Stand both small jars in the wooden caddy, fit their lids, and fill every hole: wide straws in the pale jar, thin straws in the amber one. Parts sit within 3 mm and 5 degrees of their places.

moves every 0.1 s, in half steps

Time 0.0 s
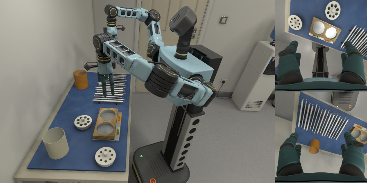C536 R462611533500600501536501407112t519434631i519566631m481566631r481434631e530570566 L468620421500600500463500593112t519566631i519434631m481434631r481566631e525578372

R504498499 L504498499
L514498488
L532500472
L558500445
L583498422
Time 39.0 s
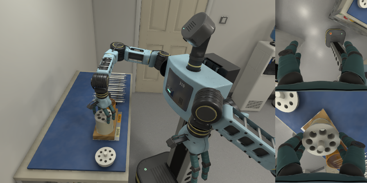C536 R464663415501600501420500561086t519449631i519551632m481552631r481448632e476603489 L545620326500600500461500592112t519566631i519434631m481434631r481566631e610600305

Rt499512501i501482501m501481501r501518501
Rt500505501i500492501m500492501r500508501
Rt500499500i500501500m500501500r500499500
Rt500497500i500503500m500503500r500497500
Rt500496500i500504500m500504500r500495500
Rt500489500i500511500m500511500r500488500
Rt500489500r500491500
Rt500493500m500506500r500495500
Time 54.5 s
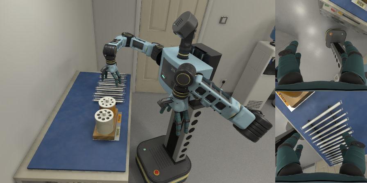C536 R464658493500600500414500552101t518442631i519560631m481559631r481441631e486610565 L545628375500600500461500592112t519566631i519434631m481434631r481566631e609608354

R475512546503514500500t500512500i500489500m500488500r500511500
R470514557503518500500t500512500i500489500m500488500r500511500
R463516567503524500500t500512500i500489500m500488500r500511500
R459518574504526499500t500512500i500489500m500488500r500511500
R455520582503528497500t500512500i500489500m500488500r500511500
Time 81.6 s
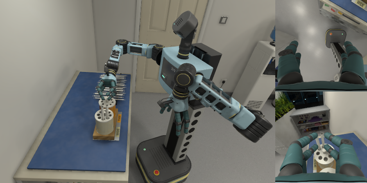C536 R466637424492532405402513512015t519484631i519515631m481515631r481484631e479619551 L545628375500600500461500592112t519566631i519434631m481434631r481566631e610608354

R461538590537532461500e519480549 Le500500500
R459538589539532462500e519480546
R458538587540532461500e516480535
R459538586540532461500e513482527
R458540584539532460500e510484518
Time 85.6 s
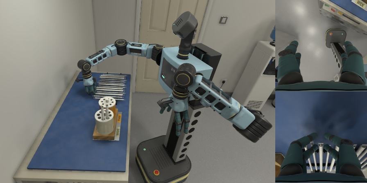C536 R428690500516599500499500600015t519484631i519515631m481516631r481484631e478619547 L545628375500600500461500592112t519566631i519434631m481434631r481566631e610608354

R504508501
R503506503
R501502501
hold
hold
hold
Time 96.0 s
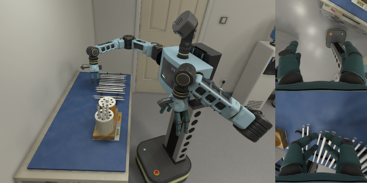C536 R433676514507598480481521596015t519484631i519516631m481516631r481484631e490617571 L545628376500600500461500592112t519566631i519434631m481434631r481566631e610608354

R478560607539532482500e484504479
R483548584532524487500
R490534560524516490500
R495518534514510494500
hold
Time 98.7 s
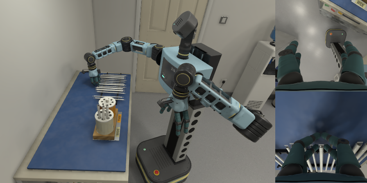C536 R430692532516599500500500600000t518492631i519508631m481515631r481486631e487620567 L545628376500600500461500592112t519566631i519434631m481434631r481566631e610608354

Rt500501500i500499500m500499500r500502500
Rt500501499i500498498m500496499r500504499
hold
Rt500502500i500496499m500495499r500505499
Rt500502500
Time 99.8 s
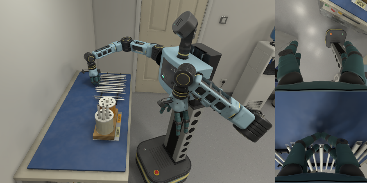C536 R430690532516599500500500600000t518493631i519506631m481514631r481487632e487620567 L545628376500600500461500592112t519566631i519434631m481434631r481566631e610608354

R512422476490492510500
R526404453479484519500
R538392431471476525500
R547386420464472526500
R548384416462470528500
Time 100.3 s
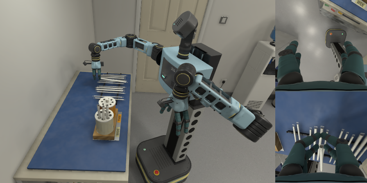C536 R436669520501599484484516597000t518493631i519506631m481514631r481487632e494616575 L545628376500600500461500592112t519566631i519434631m481434631r481566631e610608354

R551382413461468529500
R551384410461468529500
R549386408461468529500e520486517
R548388407461468529500e514484511
R548390404462466530500e506482503
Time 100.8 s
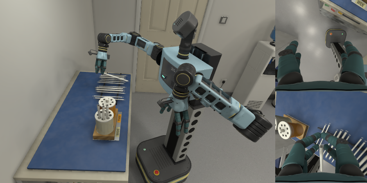C536 R445644499486589456457534583000t518493631i519506631m481514631r481487632e499613581 L545628376500600500461500592112t519566631i519434631m481434631r481566631e610608354

R548390401462466530500
R547392399462466533500
R547394396462464533500
R546398394462464533500
R546404392462464533500
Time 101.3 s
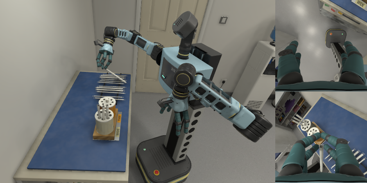C536 R454621477481570431429538559000t518493631i519506631m481514631r481487632e498609579 L545628376500600500461500592112t519566631i519434631m481434631r481566631e610608354

R546410389461464535500
R544420385461464535500e468482461
R544430379461464535500
R543444372463466536500
R543456363463468539500
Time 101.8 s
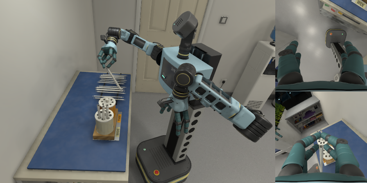C536 R463605450486545412408528529000t518493631i519506631m481514631r481487632e490606570 L545628376500600500461500592112t519566631i519434631m481434631r481566631e610608354

R542470358463468539500
R542482355463468539500e450504408
R540492363465470536500
R534496378468474533500
R527506412476482525500
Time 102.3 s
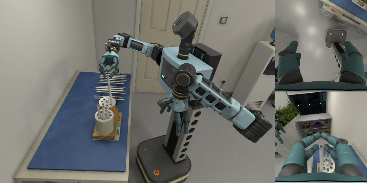C536 R471601421498521402400505503000t518493631i519506631m481514631r481487632e480607550 L545628375500600500461500592112t519566631i519434631m481434631r481566631e610608354

R516512446485490516500
R509512476492496509500
hold
hold
hold
hold
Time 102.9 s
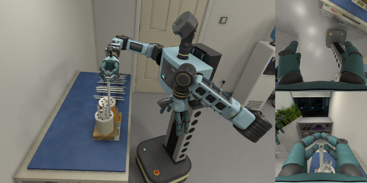C536 R472603415500516401400500500000t518493631i519506631m481514631r481487632e478609545 L545628375500600500461500592112t519566631i519434631m481434631r481566631e610608354

R506502503499498501500
R509504503500498503500
R510508504
R506512503
R503518503
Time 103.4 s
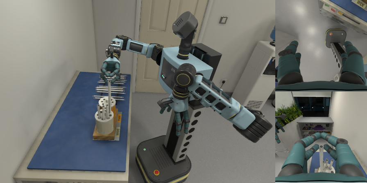C536 R473605415501516401400499499000t518493631i519506631m481514631r481487632e478609545 L545628375500600500461500592112t519566631i519434631m481434631r481566631e610608354

R501526501
R501540501
R501556501e499518504
R500578503e499526504
R500594503e499536504
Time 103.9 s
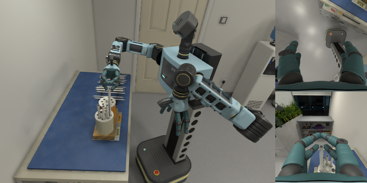C536 R473616415501516401400499499000t518493631i519506631m481514631r481487632e477613546 L545628375500600500461500592112t519566631i519434631m481434631r481566631e610608354

R500600503e497544503
R501596504e500550500 Le497500500
R503580503e501548499
R503562503e501536499
R503536503e501522499
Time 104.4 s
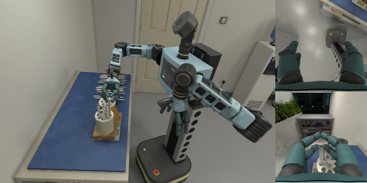C536 R473634415501516401400499499000t518493631i519506631m481514631r481487632e478622546 L545628375500600500461500592112t519566631i519434631m481434631r481566631e610608354

Re500508497
R501502501
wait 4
R503498503
hold
hold
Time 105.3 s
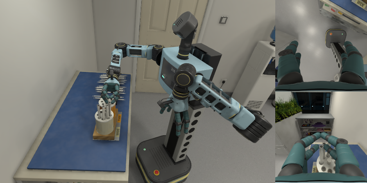C536 R473636415501516401400499499000t518493631i519506631m481514631r481487632e478624546 L545628375500600500461500592112t519566631i519434631m481434631r481566631e609608354

Rt500501499i500498498r500504498
Rt500497500i500503499m500498499r500501499
Rt500493500i500507500m500501500r500499500
Rt500493500i500509500r500498499
Rt500495500m500501500
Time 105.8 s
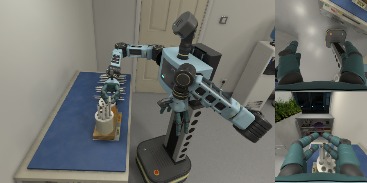C536 R473636415501516401400499499010t519486631i519513631m481515631r481485631e478624546 L545628375500600500461500592112t519566631i519434631m481434631r481566631e609608354

hold
hold
hold
R500496514500502500500
R499494533501502499500r500500501e506484525
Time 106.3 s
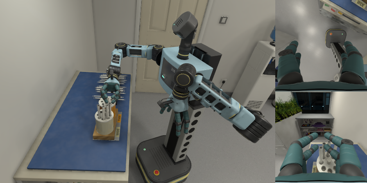C536 R473635416500516401400499500014t519485631i519516631m481515631r481485630e478624546 L545628375500600500461500592112t519566631i519434631m481434631r481566631e609608354

R491500555508508491500e514478549
R479510574518516481500e520476560
R468524586528522471500e524474565
R458532593535528467500
R454536597537530464500
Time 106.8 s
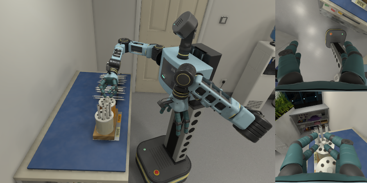C536 R466640433491533406402515515014t519485631i519516631m481515631r481485631e482619559 L545628375500600500461500592112t519566631i519434631m481434631r481566631e609609354

R452536599539530462500
R452538599537530461500
R451538597539530460500
R448540597539532460500
R447542596539534462500
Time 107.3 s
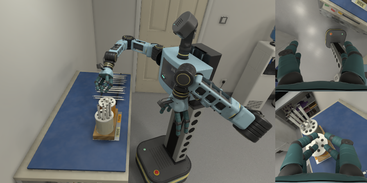C536 R456649454485561422416534543014t519485631i519516631m481515631r481485631e488617569 L545628376500600500461500592112t519566631i519434631m481434631r481566631e609608354

R447544596539534462500e510488513
R445546594536534463500e506488506
R445546594536536463500
R444548596536536463500
R444550599536536463500
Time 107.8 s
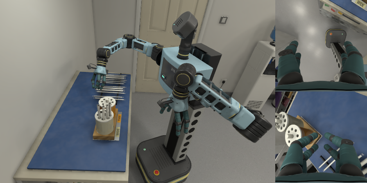C536 R444660475488582444442540571014t519485631i519516631m481515631r481485631e490615571 L545628375500600500461500592112t519566631i519434631m481434631r481566631e609608354

R445556603537536461500
R447562607537536461500
R450564610537536464500
R454564611538538467500e485498478
R458564613539538468500
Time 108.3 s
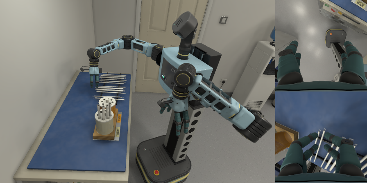C536 R433674499501595469475530592015t519485631i519516631m481515631r481485631e488616569 L545628376500600500461500592112t519566631i519434631m481434631r481566631e609609354

R461560607539538471500
R467558601536534474500
R473550585531528480500
R480540567524522484500
R487526543515514490500
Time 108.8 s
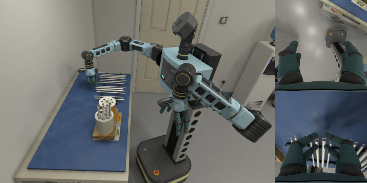C536 R427685519514598489500511599015t519485631i519516631m481515631r481485631e485617563 L545628376500600500461500592112t519566631i519434631m481434631r481566631e609609354

hold
R500504508
hold
hold
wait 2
R501498499
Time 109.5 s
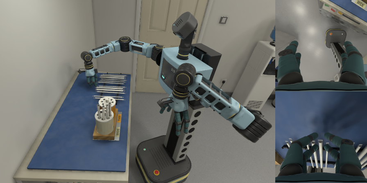C536 R427686521515598491501509600015t519485631i519516631m481515631r481485631e484618562 L545628376500600500461500592112t519566631i519434631m481434631r481566631e609609354

hold
R501498499
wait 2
R503510500
R504520499
R506522497
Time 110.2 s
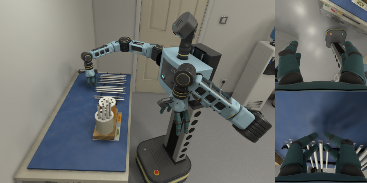C536 R427687520515598491501509600015t519485631i519516631m481515631r481485631e484619562 L545628376500600500461500592112t519566631i519434631m481434631r481566631e609609354

R506518497
R504512499
R504510499
R503510500
R503510500
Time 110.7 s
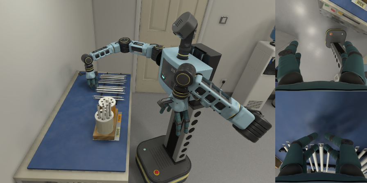C536 R427691520515598491501509600015t519485631i519516631m481515631r481485631e484620562 L545628376500600500461500592112t519566631i519434631m481434631r481566631e609609354

hold
hold
R503500500
hold
hold
hold
R501500501
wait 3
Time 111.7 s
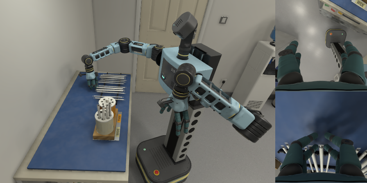C536 R427692520515598491501509600015t519485631i519516631m481515631r481485631e484620562 L545628376500600500461500592112t519566631i519434631m481434631r481566631e609609354

Rt500505500i500496501m500494500r500506500
hold
Rt500505500i500495500m500497500r500503500
Rt500505500i500494500m500500499r500501499
Rt500505500i500494500
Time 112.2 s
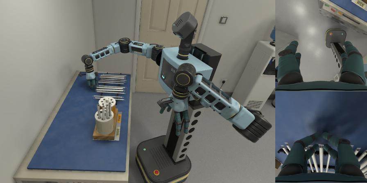C536 R427692520515598491501509600002t518492631i519510631m481514632r481486632e484620561 L545628376500600500461500592112t519566631i519434631m481434631r481566631e609609354

Rt500505500i500495500r500501499
Rt500501500i500498499m500496499r500504499
Rt500501499i500497498m500494498r500506498
Rt500502498i500496498m500493498r500507498
Rt500502499
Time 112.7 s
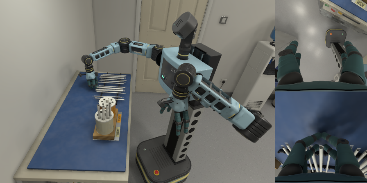C536 R427692520515598491501509600000t518494631i519507631m481513631r481488631e484620561 L545628376500600500461500592112t519566631i519434631m481434631r481566631e609609354

hold
hold
R501476499
R501448496499498501500
R507416476492488511500e510470518
R513396454483476523500e516466529
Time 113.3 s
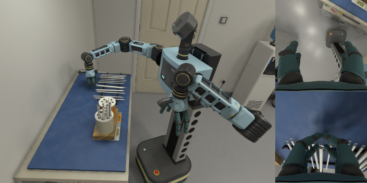C536 R427685518514599490499510599000t518494631i519507631m481513631r481488632e484618563 L545628376500600500461500592112t519566631i519434631m481434631r481566631e609609354

R521380435477466533500e523462536
R524372423474460536500
R527370417471458536500
R525370413470456537500
R525372410470456537500
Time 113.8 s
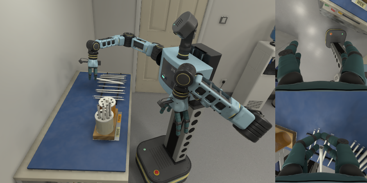C536 R431658501493596473467524591000t518494631i519507631m481513631r481488632e489611570 L545628376500600500461500592112t519566631i519434631m481434631r481566631e609608354

R525372408470458537500
R526376406468460536500
R526380403467462537500e498478493
R526384400464462537500
R528386399463462539500
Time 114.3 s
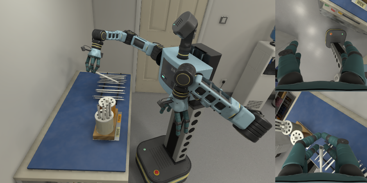C536 R435631480479583448435528570000t518494631i519507631m481513631r481488632e489607569 L545628376500600500461500592112t519566631i519434631m481434631r481566631e609608354

R528390396463462539500
R529396395463462539500
R529406395461464538500
R532418395461464538500e481498468
R537430389461464535500e477500458
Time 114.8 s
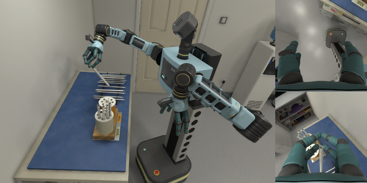C536 R441609456476558422412520542000t518494631i519507631m481513631r481488632e486605563 L545628375500600500461500592112t519566631i519434631m481434631r481566631e609608354

R543442380461464532500e472506448
R551462369458462529500e468516436
R557482363457462528500
R557498369458464526500
R553508382462468522500
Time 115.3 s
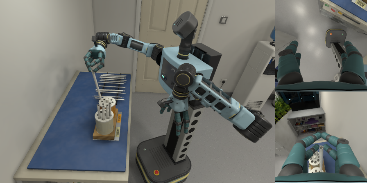C536 R452600428491529405401506512000t518494631i519507631m481513631r481488632e479608549 L545628375500600500461500592112t519566631i519434631m481434631r481566631e609608354

R541516414472476515500
R526520447482486510500
R512518476490492504500
hold
R503504500
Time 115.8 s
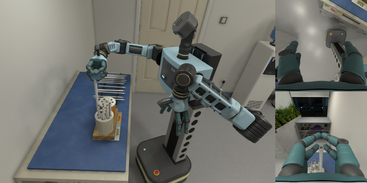C536 R457603415500516401400499499000t518494631i519507631m481513631r481488632e476616540 L545628375500600500461500592112t519566631i519434631m481434631r481566631e609608354

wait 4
R501500504
hold
hold
R501498504
hold
hold
hold
R497500503
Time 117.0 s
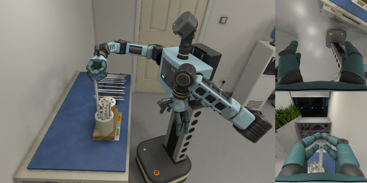C536 R457603415500516401400499499000t518494631i519507631m481513631r481488632e476616540 L545628375500600500461500592112t519566631i519434631m481434631r481566631e609608354

R494504503499502499500
R496508504
R499512504
R500518503500500500500
R501526501
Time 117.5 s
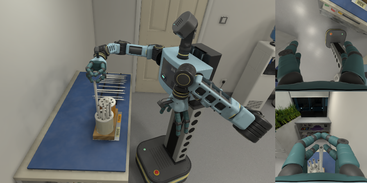C536 R456606416500516401400500500000t518494631i519507631m481513631r481488632e476618541 L545628375500600500461500592112t519566631i519434631m481434631r481566631e609608354

R503540503
R503554503
R503576503e503532508
R503592503
R503600503
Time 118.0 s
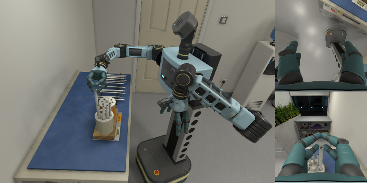C536 R456621416500516401400500500000t518494631i519507631m481513631r481488632e477624542 L545628375500600500461500592112t519566631i519434631m481434631r481566631e609609354

R503598503
R503580503
R504562501
R503536503
hold
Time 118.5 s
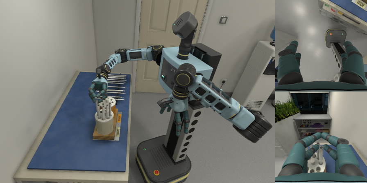C536 R457635416500516401400500500000t518494631i519507631m481513631r481488632e478633543 L545628375500600500461500592112t519566631i519434631m481434631r481566631e609608354

hold
hold
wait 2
Rt500501499i500498499m500495499r500505498
Rt500496500i500502500m500499499r500501499
Rt500492500i500507500m500502499r500497499
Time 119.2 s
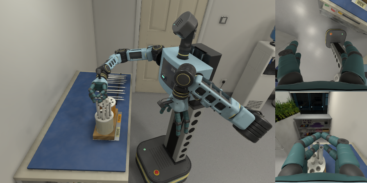C536 R457636416500516401400500500000t518492631i519508631m481513631r481487631e478634543 L545628375500600500461500592112t519566631i519434631m481434631r481566631e609608354

Rt500491500i500509500m500503499r500496499
Rm500503500
Rr500498500
hold
hold
R502498513501500499500
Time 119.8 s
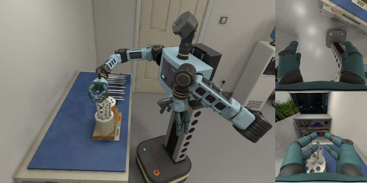C536 R457636416500516401400500500016t519484631i519516631m481516631r481483631e478634543 L545628375500600500461500592112t519566631i519434631m481434631r481566631e609608354

R499494533503502497500
R491500558510508490500
R480514578519516477500
R469528593528522466500e514440569
R464538601533528460500e520442569
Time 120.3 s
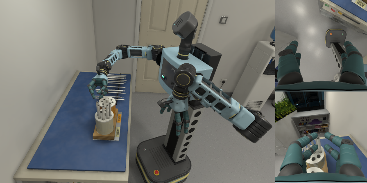C536 R454638428495525403401511508016t519484631i519516631m481516631r481483631e480627553 L545628375500600500461500592112t519566631i519434631m481434631r481566631e609609354

R461542607537530458500e524450565
R461544607539530457500e524462553
R461546607539530457500
R462546605537530455500
R464548604537532455500
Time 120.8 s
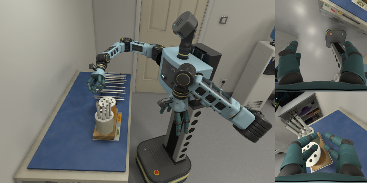C536 R445648451487552416414536535016t519484631i519516631m481516631r481483631e486619566 L545628375500600500461500592112t519566631i519434631m481434631r481566631e609608354

R467548601536532454500
R469548598534534455500
R472550598534534455500
R472554601536534457500
R471558605536534457500
